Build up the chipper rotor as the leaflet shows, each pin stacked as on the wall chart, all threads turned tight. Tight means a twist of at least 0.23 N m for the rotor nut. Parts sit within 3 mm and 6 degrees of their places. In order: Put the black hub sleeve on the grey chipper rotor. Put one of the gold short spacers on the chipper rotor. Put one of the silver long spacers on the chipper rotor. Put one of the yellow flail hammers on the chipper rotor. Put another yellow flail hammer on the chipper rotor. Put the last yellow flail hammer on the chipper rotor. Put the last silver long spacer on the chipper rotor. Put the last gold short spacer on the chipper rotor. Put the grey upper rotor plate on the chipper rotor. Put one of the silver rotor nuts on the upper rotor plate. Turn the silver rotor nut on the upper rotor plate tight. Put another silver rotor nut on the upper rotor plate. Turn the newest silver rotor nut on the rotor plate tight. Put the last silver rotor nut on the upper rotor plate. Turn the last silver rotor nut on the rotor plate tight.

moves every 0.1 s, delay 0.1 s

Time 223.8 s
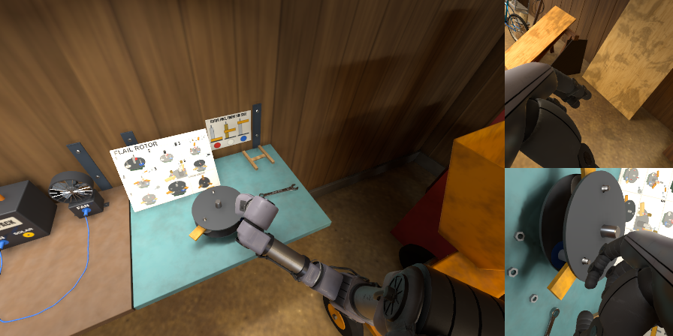C545 R506667364542576549412523540016t515524608i523567609m505544575r489539566l473537559e568656294 L363585184418557503503500600096t515512623i526395624m505394625r484394622l460398603e438630196 E442545

R506502507493536522500
R507502506494536522500
R507502506495536523500
R508503506496535522500
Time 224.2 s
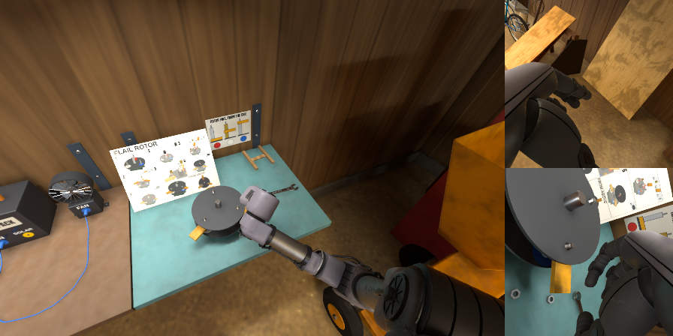C545 R509668366533592520440504580016t515525609i523568610m505544575r489540566l473538559e573653299 L363585184418557503503500600096t515512623i526395624m505394625r484394622l460398603e438630196 E442545

R509503506496536522500
R508503505497536522500
R508504504498536521500
R508505504498536521500
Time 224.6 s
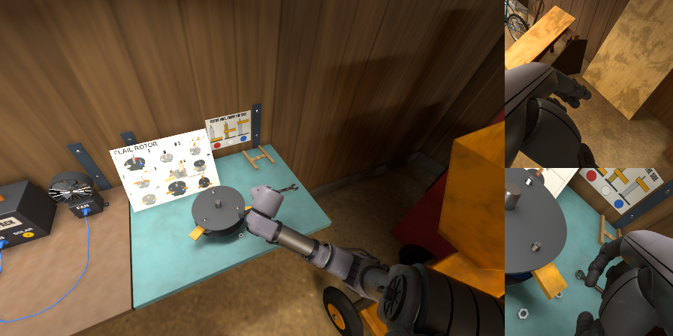C545 R511670368506600504489497599016t515525609i523568610m505544575r489540566l473538559e578650302 L363585184418557503503500600096t515512623i526395624m505394625r484394622l460398603e438630196 E442545

R508511504498536521500
R507525503498533519500
R505539501498526515500
R501550500499514508500
